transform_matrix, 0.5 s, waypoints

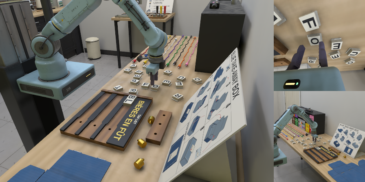R 614 92 51, 0 0 -100, 2 100 0, 42. Base. Camera 868 -736 473, -34 80 -49, 93 38 -4
matrix: -1.000 0.021 0.000 0.614 0.021 1.000 0.000 0.092 0.000 0.000 -1.000 0.051; gripper: 0.042
base: 0.000 0.000 0.000

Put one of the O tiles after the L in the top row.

matrix: -0.997 0.081 0.001 0.615 0.081 0.997 0.001 0.096 -0.001 0.001 -1.000 0.045
